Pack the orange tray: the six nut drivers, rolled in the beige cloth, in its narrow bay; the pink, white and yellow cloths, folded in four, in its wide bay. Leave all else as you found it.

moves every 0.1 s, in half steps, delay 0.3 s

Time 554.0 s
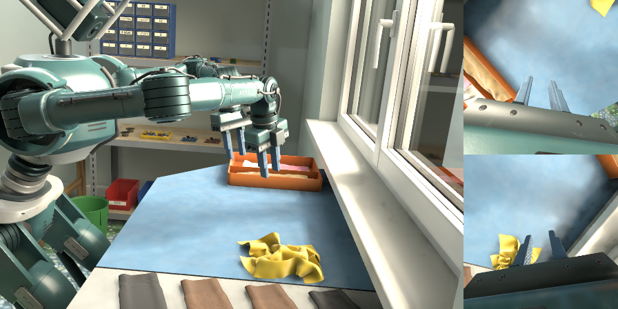C516 R533588519518597515569477568033e476532451 L512589555519598495420513442033e477537626

R526510455489468498500e500508497 L494512426494466499500
R523512465490470500500 L498514434494466499500
R519516473492470499500 L501516439496468498500
R519518478492472499500 L504516442496470498500
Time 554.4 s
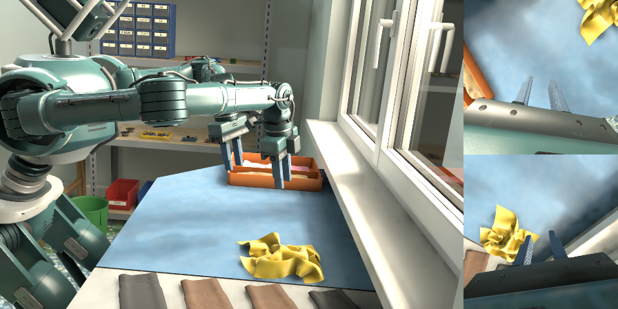C516 R540590506517598509550483585033e476533448 L510591537520598498438511422033e484536609

R517518479493472500500 L505516444494470499500
R515518481493472500500 L506518445493468498500
R515520481493472500500 L508520444495468496500
R515522481493472500500 L510520444496470498500e500510440
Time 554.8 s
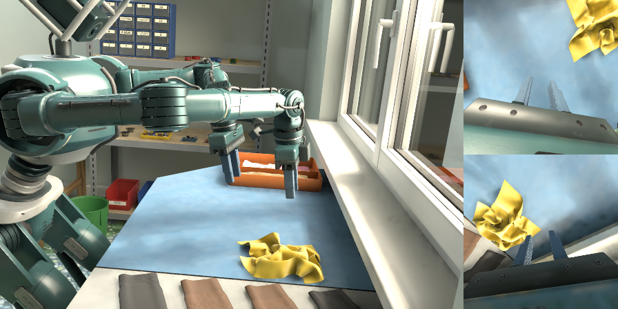C516 R545594497515599506526490596033e476536449 L510595521521598500462509408033e487538594

R514522482494472499500 L512520446494470499500e496508442
R513524485496474501500 L511522449493470498500
R513524488494474502500 L511522449495470496500
R511522492494474502500 L514522452495470496500
